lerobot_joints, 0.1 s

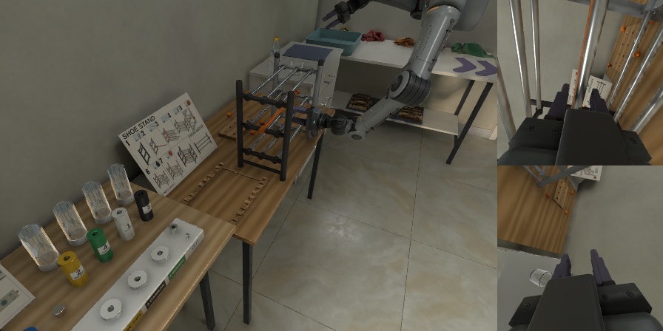R joints 2 55 -2 121 -48 -13 -28, 521 -253 468, 67 55 -50, 37 34 87, 40. L joints 4 44 -67 75 63 5 -33, 482 352 224, 100 -3 0, 0 0 -100, 42. Torso joints 624. Base. Camera 150 1498 862, 34 -71 -62, -90 -43 0
{"right_j1.pos": 2.4, "right_j2.pos": 55.0, "right_j3.pos": -1.8, "right_j4.pos": 120.6, "right_j5.pos": -47.9, "right_j6.pos": -12.6, "right_j7.pos": -28.2, "right_grip.pos": 42, "left_j1.pos": 4.5, "left_j2.pos": 43.5, "left_j3.pos": -66.8, "left_j4.pos": 74.6, "left_j5.pos": 62.9, "left_j6.pos": 5.1, "left_j7.pos": -32.6, "left_grip.pos": 44, "t1.pos": 624.1, "forward.pos": 0.0, "left.pos": 0.0, "turn_left.pos": 0.0}

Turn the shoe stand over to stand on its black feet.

{"right_j1.pos": 2.4, "right_j2.pos": 55.0, "right_j3.pos": -1.8, "right_j4.pos": 120.6, "right_j5.pos": -47.9, "right_j6.pos": -12.6, "right_j7.pos": -28.2, "right_grip.pos": 42, "left_j1.pos": 8.6, "left_j2.pos": 41.6, "left_j3.pos": -66.9, "left_j4.pos": 70.8, "left_j5.pos": 59.7, "left_j6.pos": 4.5, "left_j7.pos": -31.2, "left_grip.pos": 44, "t1.pos": 624.0, "forward.pos": 0.0, "left.pos": -0.1, "turn_left.pos": 0.0}
